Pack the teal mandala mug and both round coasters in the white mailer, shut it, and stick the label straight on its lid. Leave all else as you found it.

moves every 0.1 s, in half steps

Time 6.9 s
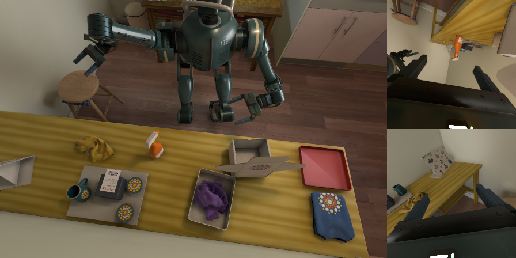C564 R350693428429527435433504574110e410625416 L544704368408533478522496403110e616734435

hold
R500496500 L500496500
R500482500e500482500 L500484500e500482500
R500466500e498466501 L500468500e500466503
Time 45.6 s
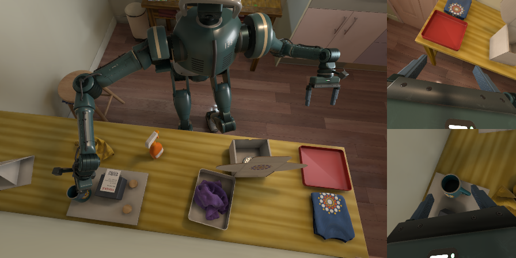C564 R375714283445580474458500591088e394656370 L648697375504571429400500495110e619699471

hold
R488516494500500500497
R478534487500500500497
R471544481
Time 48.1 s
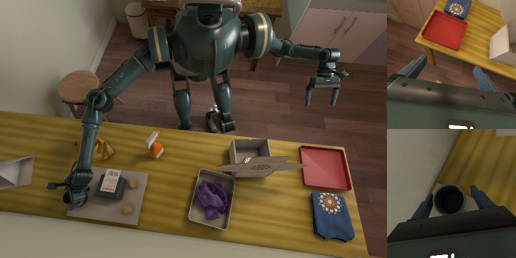C564 R360730272442576469452499588082e404666359 L648697375504571429400500495110e619699471

R501496494497500500460
R499498498500500500460
R500500500500500500460
R500500500500500500490
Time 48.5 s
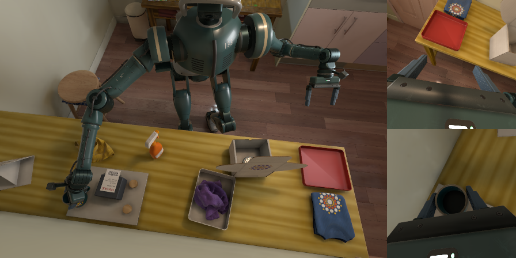C564 R360730271442575468452500588066e405666359 L648697375504571429400500495110e619699471

R500500500500500500490
R500500500500500500490
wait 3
R500478500
R500456500
R507434502500498500500
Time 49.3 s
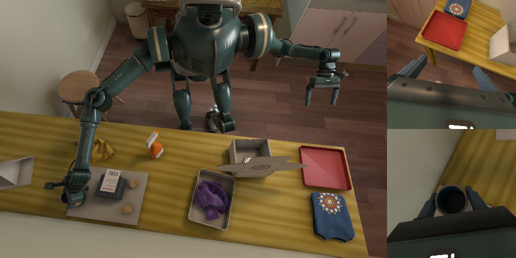C564 R360725271442575469452500588066e403664360 L648697375504571430400500495110e619699471

R522426506500494500500
R546428515500490500500
R572440524500486500500
R587450527500482500500
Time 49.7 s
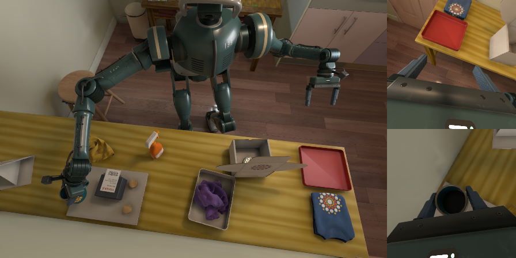C564 R367712274444575465447500585066e395657368 L648697375504571429400500495110e619699471

R594456530500480500500
R595458531500478500500
R597458533500478500500e483482525
R598458532500480500500
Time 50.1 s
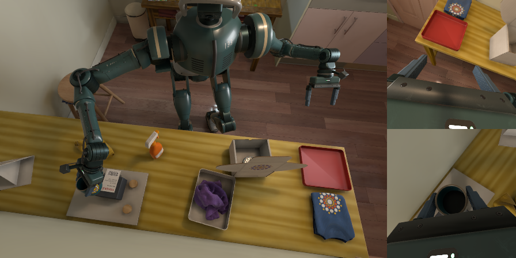C564 R391701281451575456433500574066e390654376 L648697375504571430400500495110e619699471

R598460532502480499500
R598460532502478499500
R597458530499478498500
R597458530499480498500
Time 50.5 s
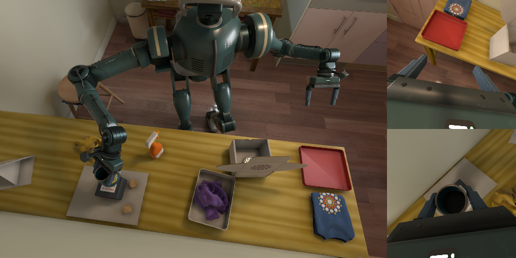C564 R409693287458575450423499564066e390652377 L648697375504571430400500495110e619699471

R600460530500480500500
R601460532500478500500
R598460532502478499500e514488472
R600458530502480499500e522486466
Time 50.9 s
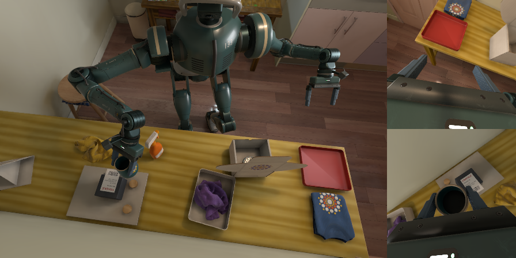C564 R433683295468576443413500549066e392650373 L648697375504571429400500495110e619699471

R600458530500480500500e529486459
R603464531500478500500e532486456
R603468528500478500500
R605474527500478500500
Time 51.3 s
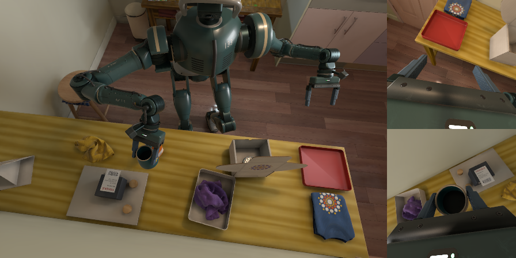C564 R456675302477575439406500534066e399647363 L648697375504571430400500495110e619699471

R607482523500476500500
R609492519500476500500
R609502516500476500500
R610510513500476497500
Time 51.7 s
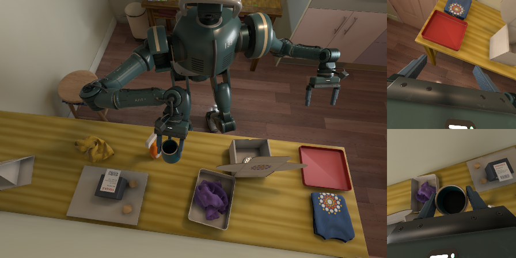C564 R480673306488575435401499517066e413646350 L648697375504571430400500495110e619699471

R608518512500476497500e568500457
R609522509500476500500e570498460
R608524507500476500500
R606526506500476500500
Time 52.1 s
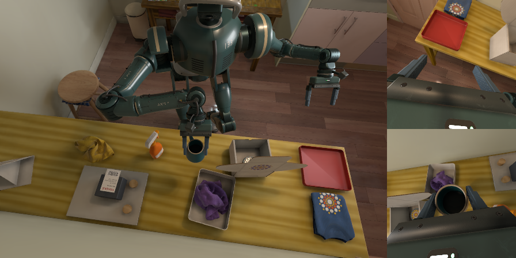C564 R504678308501576435400500499066e429647341 L648697375504571430400500495110e620699471

R606528506500476500500
R608528507500476500500
R608528507500474500500
R608526507500474497500
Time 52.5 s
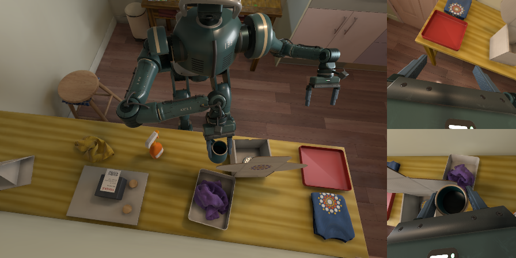C564 R525684309511576436402499483066e446649336 L648697375504571430400500495110e620699471

R605526507502476499500
R605526507500476500500
R608526507500476500500
R606528509500476500500
